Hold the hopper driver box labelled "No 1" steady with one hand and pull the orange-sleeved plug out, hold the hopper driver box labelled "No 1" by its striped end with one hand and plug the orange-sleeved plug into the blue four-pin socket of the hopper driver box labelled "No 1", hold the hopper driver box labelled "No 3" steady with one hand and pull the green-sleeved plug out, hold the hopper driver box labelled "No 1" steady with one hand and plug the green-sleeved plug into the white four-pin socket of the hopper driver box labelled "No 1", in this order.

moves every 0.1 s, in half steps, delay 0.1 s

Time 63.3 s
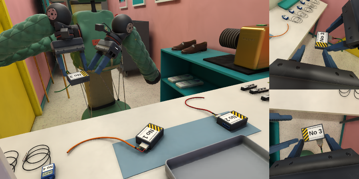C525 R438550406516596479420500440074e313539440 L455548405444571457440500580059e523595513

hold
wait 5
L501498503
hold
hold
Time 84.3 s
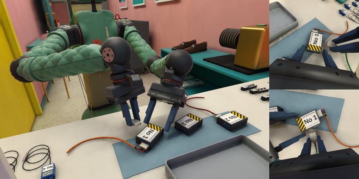C525 R494576355517597481426500433021e376546427 L511579351460573445419500559059e526572503

L497504501
hold
R501496503
L501496503500500500460
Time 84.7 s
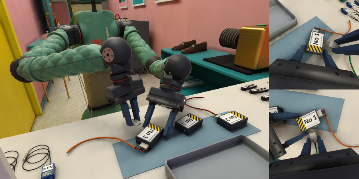C525 R494576355517597481426500433021e376546427 L510581350460573445419500559059e525573503

L501496503500500500460
L501496503500500500460
L501496504500500500490
L499496504500500500490
L499496502500500500490
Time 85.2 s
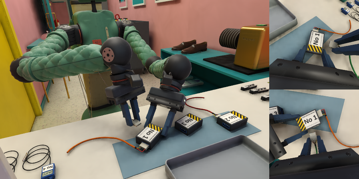C525 R494576355517597481426500433021e376546427 L510581350460573445419500559049e525572503

L501494503500502500500
L503492503500506500500
R501498503 L507492505499512502500
R502502501 L511492504497518501500
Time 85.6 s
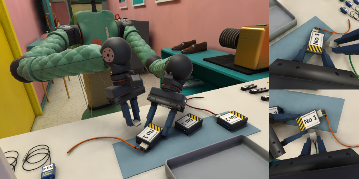C525 R494576355517597481426500433021e376546427 L510581350459573446420500561049e525571502

R503508497 L513496505498522499500
R506510496 L511498504500520500500
R505512498 L507496505500514500500
R505512498 L504496506500508500500
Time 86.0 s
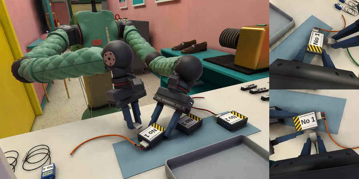C525 R495579354517597481426500433021e377547427 L513581350450573453431500573049e524565500

R503508497
R503506499
R502504501
hold
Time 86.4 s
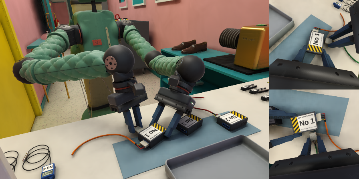C525 R496581353517597481426500433021e378548427 L513581350450573454433500574049e524563499

hold
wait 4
R502494501499502497500
R504494499
R504496499501504498500
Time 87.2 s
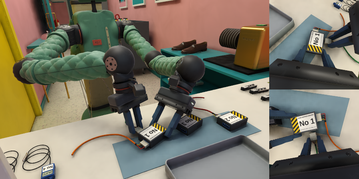C525 R496582353517597481426500433021e378548427 L513581350450573454433500574049e524563499

R505496498
R505496498
R505496498
R505496498
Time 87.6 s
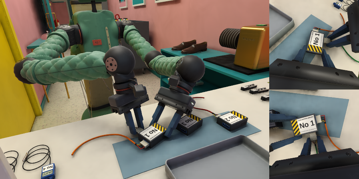C525 R497581352518596481424501435021e379548427 L513581350450573454433500574049e524563499

R505496498
hold
hold
hold
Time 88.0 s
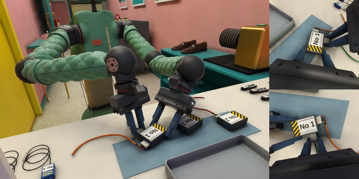C525 R498582351518596481424501435021e380548427 L513581350450573454432500573049e524563499

R503496499498500499500 L495496507500504500500
R506496496 L495496509499506502500
R508496494 L494496511501506503500
R509496493497502497500 L493496513502508501500
R510496491 L489496513502510501500
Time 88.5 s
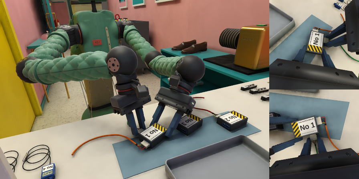C525 R498582351518597481424501435021e382547427 L513581350450573454432500573050e524563500

R510496491497500497500 L486496514501512503500
R510496491 L486496514
R509496493
R506496496 L489496513
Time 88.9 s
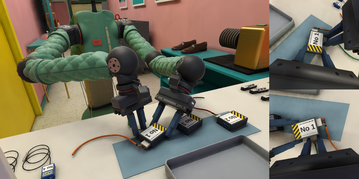C525 R499582350518596481424501435021e383547427 L513581350450573454433500574050e524564500

R505496498 L490496511
R503496499 L493496508502506501500
R501496503498500499500 L496496505500502500500
R501494504500500500500 L499496504500500500500
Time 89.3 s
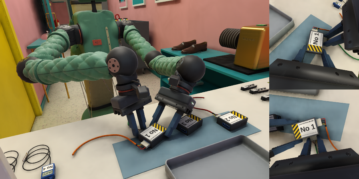C525 R499582350519596480424501435021e382547427 L513581350449573454433500574049e524563499

R500494506 L499496502500498500500
R498494506 L500496500
hold
hold
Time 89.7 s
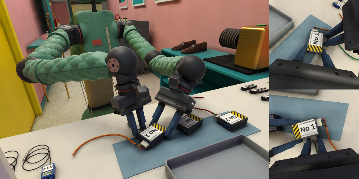C525 R499582350518596480424501435021e382547427 L513581350449573455434500575050e524563499

hold
L501496503
R502496505500500500510 L501496504500498500510
R502496505500500500507e522512504
Re525512502
hold
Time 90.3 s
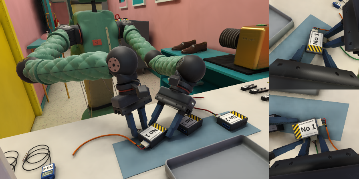C525 R499581350519596480424501435031e382548427 L513581350449573455434500575060e524562499

R499496502
R499488504 L504488508
R495478507 L507476511
R495466509 L512458515
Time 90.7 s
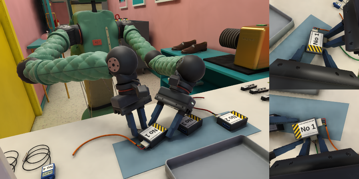C525 R499581350519596480424501435028e382548427 L513581350449573455433500574060e524563499

R494458511 L515446518
R494444511 L520440522
R493428508 L523436525e518468502
R492410510 L530428530
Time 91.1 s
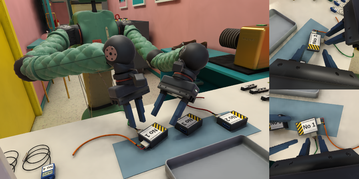C525 R497573352519596480424501435028e380544427 L516571353450573454433500574060e528562500

R492402512 L537424534
R492408512 L537436534
R492426510 L528454529
R495454507 L517476517499502502500
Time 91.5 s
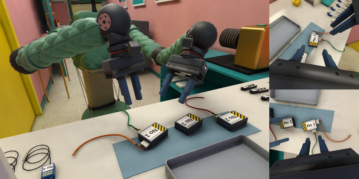C525 R496556353519596480424501435028e380535426 L523558358450573454433500574060e535559503

R498474506 L507488509
R499488504e516510504
L501496504
hold
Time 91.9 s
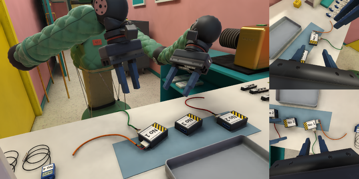C525 R494547354519596480424501435028e380532426 L526554361449573455434500575060e537558504

hold
hold
hold
L499496504
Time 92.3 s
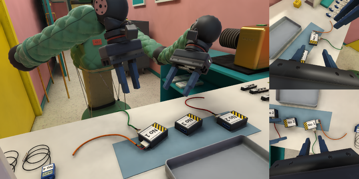C525 R495547354519596480424501435028e380533426 L526554361449573455434500575060e537558504

hold
hold
hold
hold
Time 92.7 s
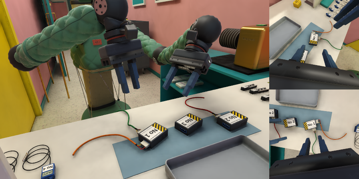C525 R494547354519596480424501435028e380533426 L526554361449573455434500575060e537558504

done
